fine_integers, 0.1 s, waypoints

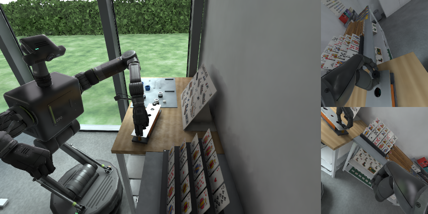R 344 -307 167, 0 0 -100, 94 33 0, 0, tips 21 44 80, 17 48 125, 6 43 74, -10 40 66, -22 39 59. L 500 69 71, 0 0 -100, -51 86 0, 19, tips 16 -31 124, 24 -64 125, 5 -64 124, -10 -42 57, -22 -42 51. Base. Camera 837 -506 654, -29 78 -55, 94 33 -3
34380,-30720,16653,-18179,-25555,6,0,2117,4402,8027,1717,4792,12454,611,4319,7435,-1014,4000,6587,-2208,3900,5935,50029,6915,7111,8287,-30278,-67,1853,1553,-3071,12353,2381,-6430,12455,505,-6418,12412,-1029,-4179,5654,-2190,-4166,5114,0,0,0

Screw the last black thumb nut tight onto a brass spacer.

34382,-30758,16635,-18072,-25709,-71,0,2196,4486,8079,1700,4787,12487,602,4298,7450,-1003,3995,6632,-2221,3858,5938,50035,6737,7137,-2769,-31308,-62,446,1799,-5981,11095,2172,-4978,11953,519,-5152,11880,-1012,-4163,5666,-2121,-4061,5215,-16,-1,-2
